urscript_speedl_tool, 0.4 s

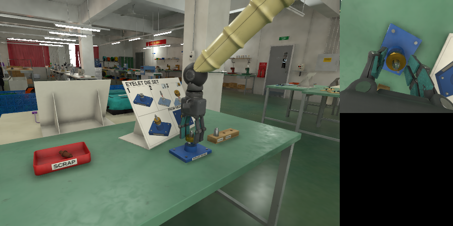R 90 262 656, 0 100 0, -73 0 68, 54. Base. Camera 334, 1 26 97, 100 -3 0

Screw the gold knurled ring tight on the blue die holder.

speedl(in_tool([0.001, -0.002, 0.001, 0.02, 0.01, -0.66]), a=5)
rq_move(133)
set_base([0.000, 0.000, 0.000])
